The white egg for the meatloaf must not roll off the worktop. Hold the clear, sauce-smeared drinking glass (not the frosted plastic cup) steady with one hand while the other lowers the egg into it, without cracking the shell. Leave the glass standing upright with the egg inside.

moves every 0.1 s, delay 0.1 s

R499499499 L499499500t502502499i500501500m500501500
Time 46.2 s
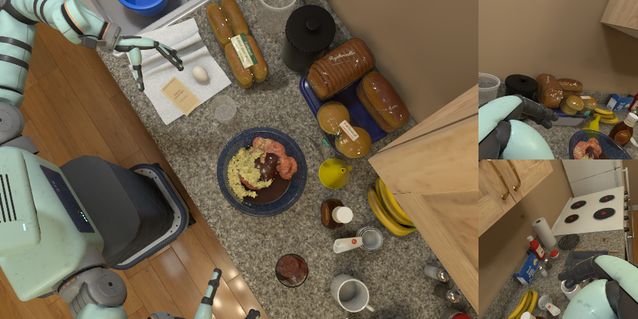C583 R500661211558544568561532427081t513490603i518589604m503590605e452681143 L458705320542547422415490448081t513510603i518411604m503411605e364724372

Lt500502499i500502500m500513500
Li500511503m500518501
L499498499i500514503m499514502
R498498500 Li500513502m500517498
Li500506500m500517496
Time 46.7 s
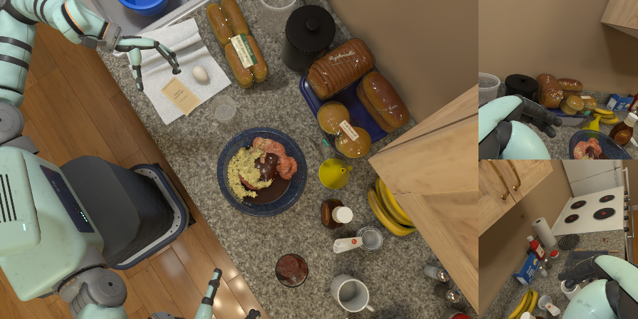C583 R500661211558544568561532427081t513490603i518589604m503590605e452681143 L458705320542547422415490448072t513512602i518425607m503429606e364724372

Li500504500m501517496
Li500505499m501516494
Li500506499m501515493
Li500505499m500514492
Li500504499m500513491
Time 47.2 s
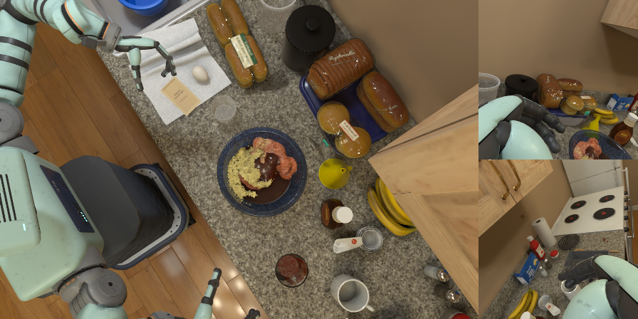C583 R500661211558544568561532427081t513490603i518589604m503590605e452681143 L458705320542547422415490448055t513512602i518433606m504455597e364724371

Lm500512490
Lm500511489
Lm500510488
Lm500509488
Lm500507488
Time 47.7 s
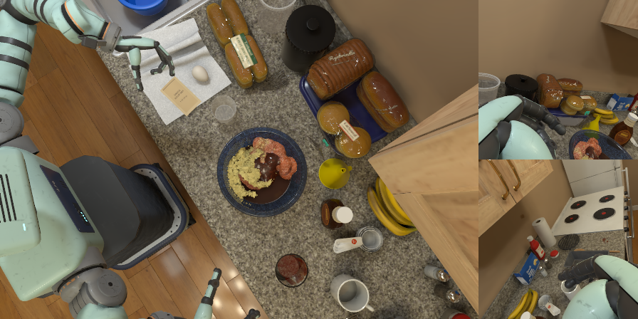C583 R500661211558544568561532427081t513490603i518589604m503590605e452681143 L458705320542547422415490448046t513512602i518435605m504471582e365724371

L497497499m500504489
Lm500502492
Lm500500494
Lm501499495
R499499499 Lm501498495
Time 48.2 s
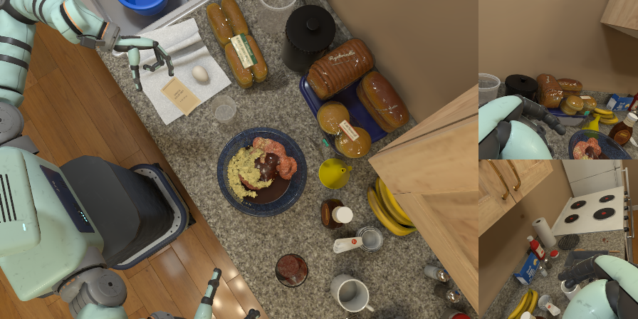C583 R500661211558544568561532427081t513490603i518589604m503590605e452681143 L457705320542547422415490448044t513512602i518435605m504476567e364724372

Lm500498495
Rt500497499i500504498m500502499 Lm500497496
Rt500490495i500512494m500508496 Lm500497496
Rt499484491i500515491m500512493 Lm500497496
Rt499484489i500517489m500518488 Lm500497496
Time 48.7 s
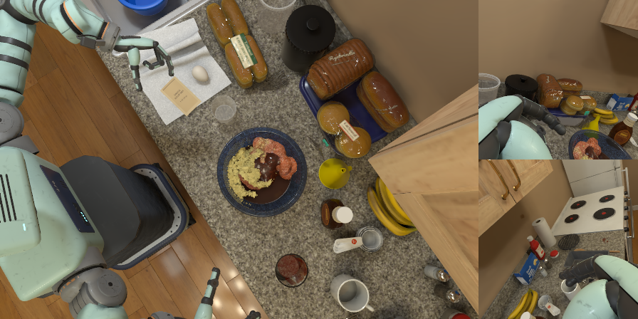C583 R500661211558544568561532427081t512481599i518596601m503596602e452681143 L457705320542547422415490448046t513512602i518435605m505472559e364724372

Rt498488490i500514488m500513490 Lm500497496
Ri500510491m500509492 Lm500497497
Lm500497497
Ri500502497
R500501500500499500500t502499499 L499500501
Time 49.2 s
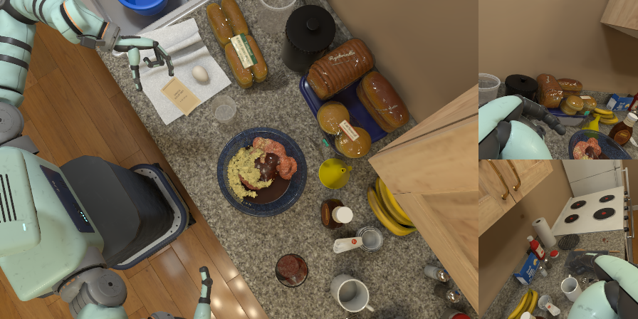C583 R500661211558544568561532427081t511469590i518610590m503610591e452681143 L457705320542547422415490448049t513512602i518435605m505467554e364724372

R506510503501497499500 L501507504502499500500
R513520506502494499500 L502514508503498501500
R520532506503490499500 L503521512505498502500
R524541505504488498500 L503525516506497502500
R524546503504489497500 L502526517507496502500
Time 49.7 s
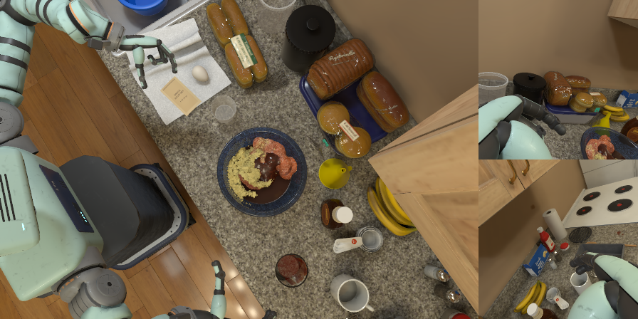C583 R508675215549540578571533438081t512469589i518610590m503610591e467700142 L459714326543553427417492445049t513512602i518435605m505467554e361727372

R522547499503490496500 L501525517507496502500
R518546494503491496500 L500524517508496502500
R515547491503493496500e496569497 L499524518508496502500
R514548488502495495500e481563491 L498524519508495502500
R513547485502495494500e473561493 L499525519509495502500
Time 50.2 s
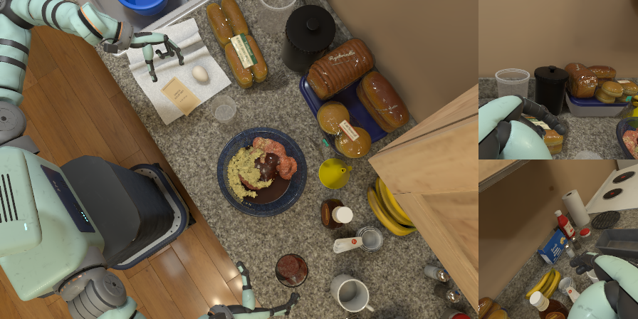C583 R519702212539531587583530452081t512469589i518610590m503610591e471741141 L460729337546564439422497438049t513512602i518435605m505467554e356731372

R511547483502496493500 L499524518509495502500
R510548482502497493500 L500525518509495502500e495512499
R508547482502498493500 L500525518509495502500e498514498
R507546481502499493500 L500525518509495502500e497512498
R506546480502501492500 L500525518509495501500
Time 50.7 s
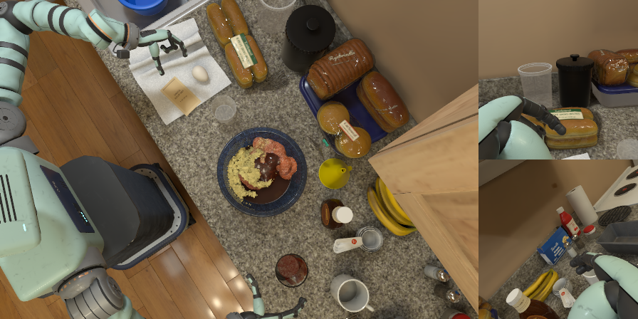C583 R525726203537523590589521458081t512469589i518610590m503610591e455768144 L460743346548574454427505432049t513512602i518435605m505467554e354736371

R504547479502501491500 L500526517510495501500
R504547480502502491500e457537528 L500527515510495501500
R504546481502503490500e461531531 L501526514509495501500
R503543485502503491500e466523528 L502524513507496501500
R502537488502503492500e473516523 L501521510506496501500
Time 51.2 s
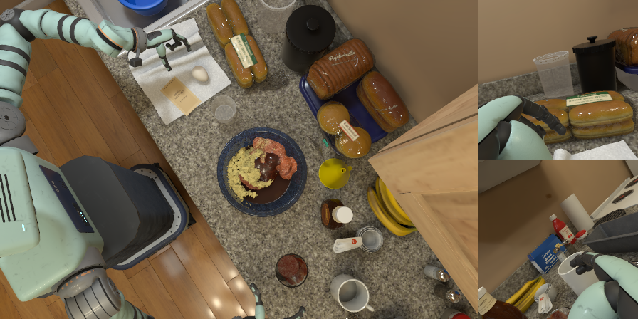C583 R528754191544511589589505456081t512469589i518610590m503610591e428792160 L461760356550582473434516427049t513512602i518435605m505467554e353744369

R501529492501503494500 L501516506505497500500
R500520495501502496500 L501511504
R499509498501501498500 L500505502
R499502499 L499500501501500500500
hold
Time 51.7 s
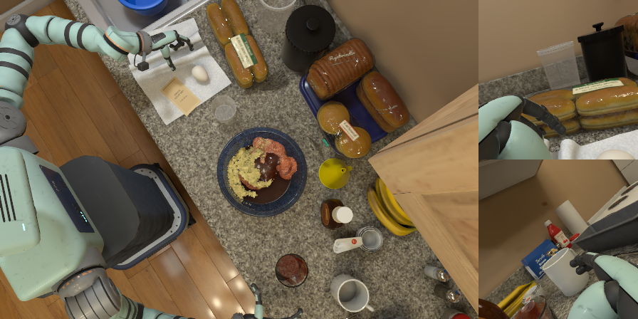C583 R529764189547507588588500453081t512469589i518610590m503610591e421795165 L462765359550584478435519426049t513512602i518435605m505467554e353748368

hold
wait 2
R499497499
hold
hold
R499498500
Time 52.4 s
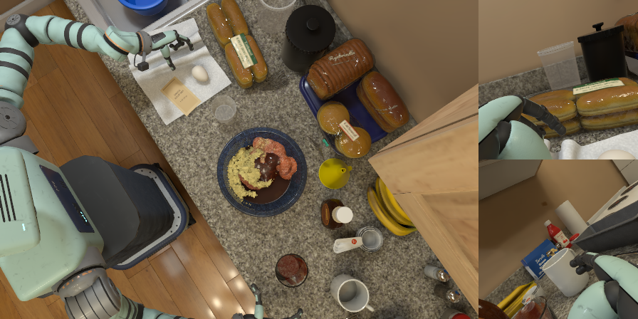C583 R529764189547507588588500453081t512469589i518610590m503610591e422795165 L462765359550584478435520426049t513512602i518435605m505467554e353748368

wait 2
R503503504t500505504i500495504m500495504 L503504498t500499501
R507507510 L508509496
R510510515m500496504 L511512495500499500500
R511512517t500502502i500496503m500496504 L512514494t501500500
R511510519i500497503 L512515492t500501500
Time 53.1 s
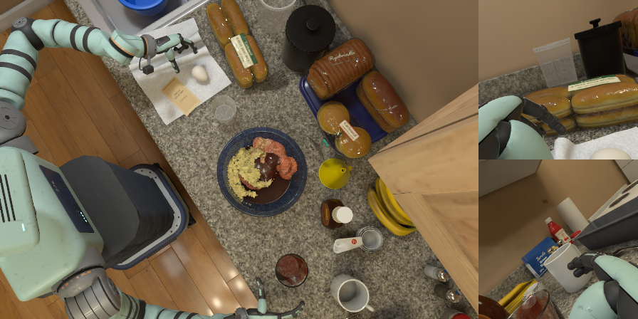C583 R532768194547507588588500453081t512473593i518605593m503606595e424797170 L466770357550584478436519426048t513511603i518435605m505467554e358753366

R511509519t500501502 L511515492
R509506518t500502501 L510513493
R507505515i500498501m500498501 L508511495
R506503512t500501500i500499500m500499500e506501505 L506508496
R504501509i500498501m500499500e505500500 L504506496
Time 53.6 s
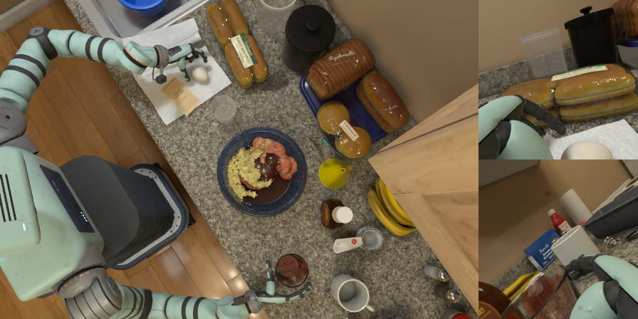C583 R538772204547507588588500453081t513475595i517602596m503602598e428798175 L472778354550584478436519426049t513512603i518435605m505467554e363759363

R502500505t500503502i500497502m500498500e504500501 L502503497
R501499503t500507504i500494503m500497501e503500502 L501501498
R500498502t500508504m500497501e502500502
Rt500498499i500504498m500502499e501500501
Rt500494497
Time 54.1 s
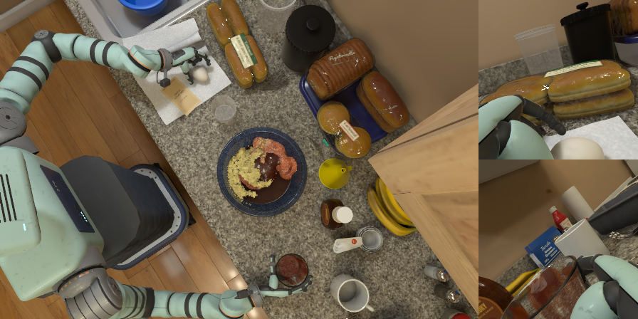C583 R539773206547507588588500453081t513482598i517596599m503599598e429798176 L473780353550584478436519426049t513512603i518435605m505467554e364760362

hold
Rt500497499 Lt499494501i500505500
Rm500501500 Li502503501
Lt499494502i502504501
Lt500492501i501504500
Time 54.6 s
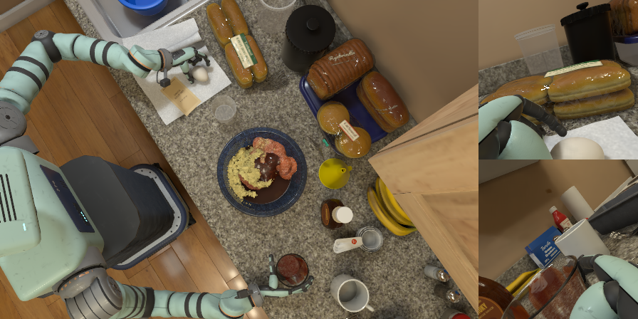C583 R539773206547507588588500453081t513476596i517602596m503603597e429798176 L473780353550584478436519426042t512507604i519438606m505467554e364760362

Lt500494501i500506500
Lt500497500i499506499
Lt500496500i499506499
Lt501495500i499506499
Lt501495500i500505499
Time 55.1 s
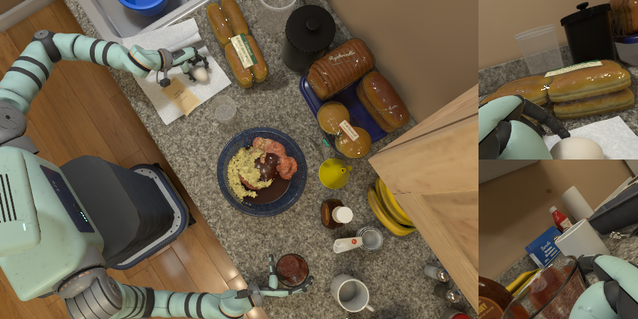C583 R539773206547507588588500453081t513476596i517602596m503603597e429798176 L473780353550584478436519426031t512500605i518446605m505467554e364760362

Lt501495500i500505499
Lt501494500i500506499
Lt501493500
Lt501492500
Rt500503501i500496502m500497502 Lt501491500
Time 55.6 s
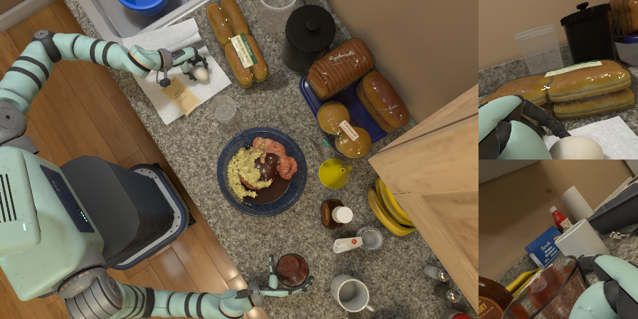C583 R539773206547507588588500453081t513476596i517602596m503603597e429798176 L473780353550584478436519426028t512498604i519448606m505467554e364760362

Rt500509505i500490506m500492506 Lt501491500i499506498
Rt500512507i500487508m500488508
Ri500489506m500488506
Rt500502501i500488504m500487503
Rt501491494i501500500m500487501
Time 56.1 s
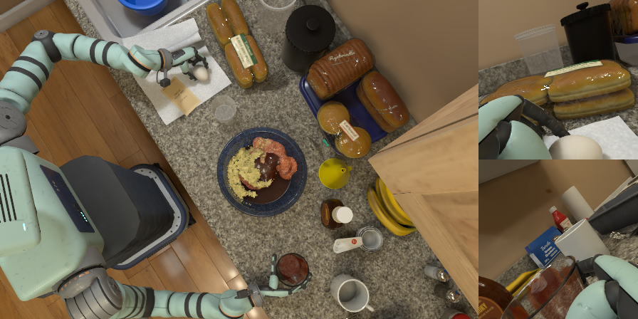C583 R539773206547507588588500453081t512485602i517591603m503591605e429798176 L473780353550584478436519426027t512496604i519447606m505467554e364760362

Rt501491494m500489500
Rm500487500
Ri500501499m500488500
Rt500506503i499494502m500499500
Rt500516507i499488503m500499500
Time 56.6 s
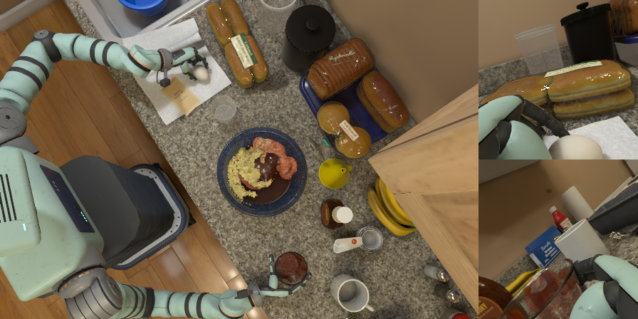C583 R539773206547507588588500453081t513475595i518591603m503575605e429798176 L473780353550584478436519426027t512496604i519447606m505467554e364760362

Rt500523509i499484504m500497500
Rt500518506m500493500
Rt500516505i500488503m500488499
Rt500513503i500487502m500487498
Ri500486502
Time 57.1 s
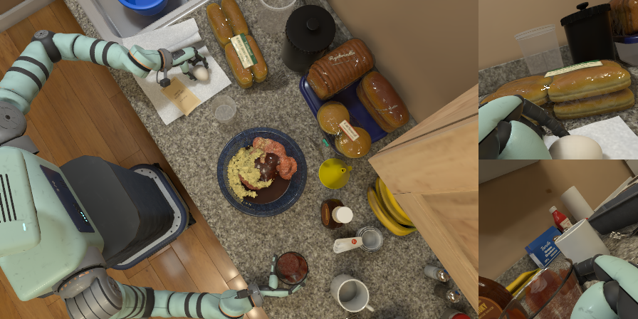C583 R539773206547507588588500453080t513487601i518584606m503576606e429798176 L473780353550584478436519426027t512496604i519447606m505467554e364760362

R499499500
hold
hold
R498491500 L499491498
R497483502t497508501 L499483496
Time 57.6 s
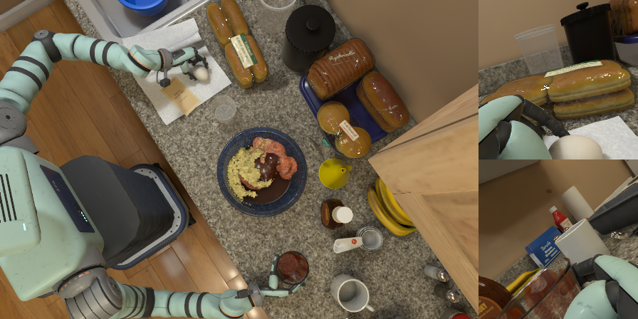C583 R539773206547507588588500453076t514491603i518582606m503577605e429798176 L473780353550584478436519426027t512496604i519447606m505467554e364760362

R496474505 L500475492
R494467509 L501468488
R490461515500497500500 L503461482501502500500
R487459520501493500500e519495498 L505458477502505500500e521479505
R485461525501490500500t498507501i500486502m502488499e521494498 L507458473505508500500
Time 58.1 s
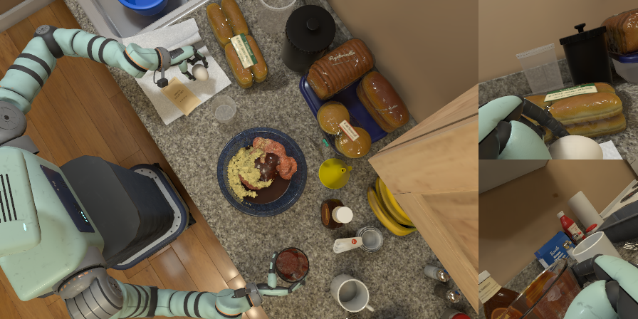C583 R536757212544507589590500456076t513491603i518582606m502577605e436797176 L475764346550584478434520427027t512496604i519447606m505467554e371752365

R483466530501488500500 L508459470507511501500
R480472535501486499500 L510461468507513501500
R478478537502485499500 L511463466508514501500
R477483539502485500500e513497506 L511466465508514501500
R477487540501485500500e512499510 L511468464508515501500
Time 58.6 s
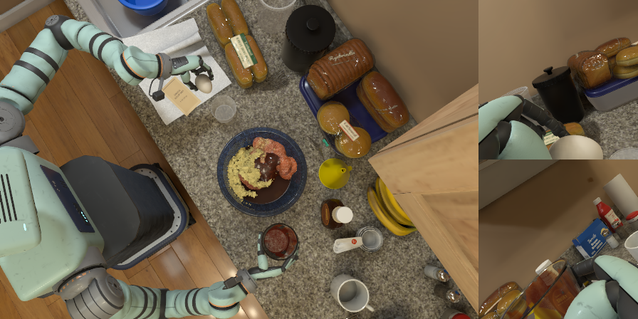C583 R526743229524505597597501475076t512490603i518582606m504577605e444794175 L480745331544587479421527445027t512496604i519447606m505467554e383742364

R476491541501485500500e510500512 L512469463508515501500
R476494542502485500500e508500514 L512470463509515501500
R476496542502486499500t500507501i498485502e506501515 L512472462509515501500
R475497542501487499500e505501517 L513474461508514501500
R475499542501488500500e503502520 L513476459508514502500
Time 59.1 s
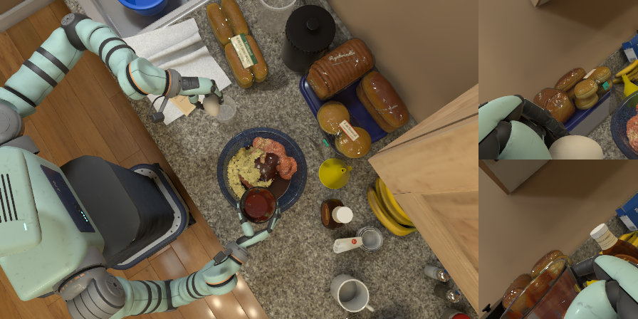C583 R512739254496502600600501504076t513490603i518582606m504577605e449794184 L488728309535592484408531477027t512496604i519447606m505467554e404727356

R475500542501489500500e502502521 L513478458509515502500
R477500537501491500500e501502519 L514481457509514502500
R481500530501492500500e500501517 L514485457508514502500
R485500523 L513490460507512502500
R489499517500497499500 L510497466507510502500
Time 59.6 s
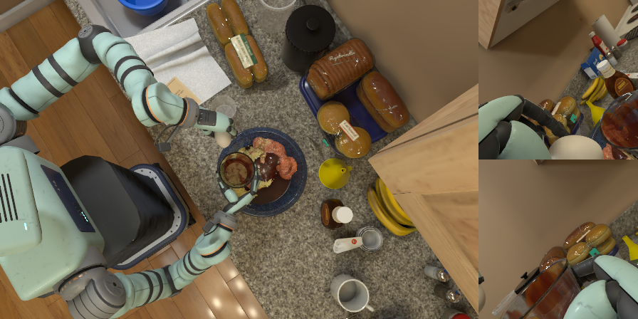C583 R500739274479500598598501521076t513490603i517582606m504576605e448795194 L497719286527596491404527508027t512496604i519447606m505467554e419715339

R493498508 L506503475505507501500
R496498502500499500500 L504505484503505501500
R498498501 L501503493
hold
hold
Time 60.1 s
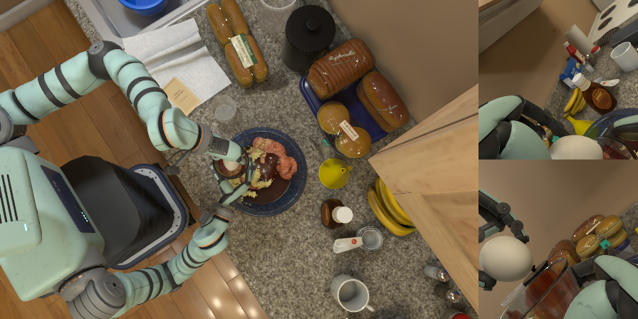C583 R498739277477500597597501523076t513490603i517582606m504576605e449795195 L500721275523597495405524519027t512496604i519447606m505467554e423714333

hold
Ri500485502m500489500
hold
hold
R498499500 L498498501
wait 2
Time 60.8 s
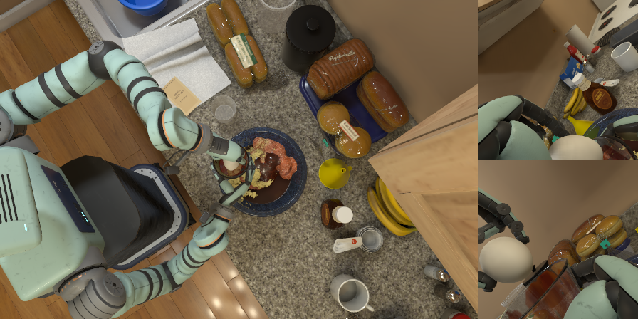C583 R497740277477500597597501523076t513490603i518582606m503576606e448796195 L500721276523597495405524519027t512496604i519447606m505467554e423715333

hold
L497507500
L497517501500500499500
L497522501
L498524501
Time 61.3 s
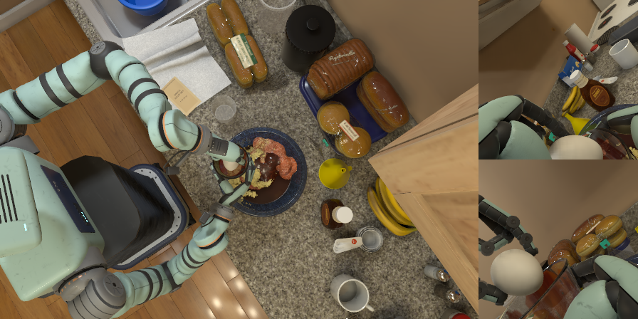C583 R497740277477500597597501523076t513490603i518582606m503576606e448796195 L499727276524597495405525519027t512496604i519447606m505467554e422719335

L498524500
L498521499
L498518500
L498515500
L498509500
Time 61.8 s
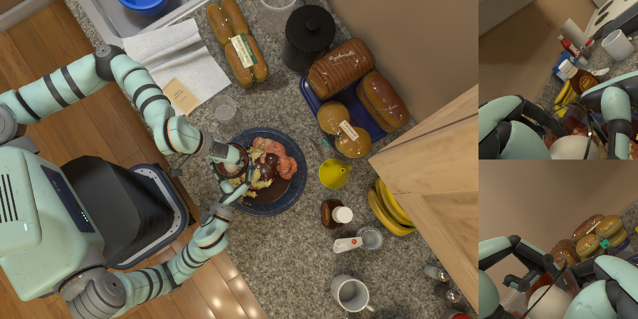C583 R497740277477500597597500523076t512490603i518581606m503576606e448796195 L500739276524597495405525519027t512496604i519447606m505467554e421727336

L498504500t501499500
R498497500 L498503500
L498503500t502498501
Lt502496501
Lt502495501
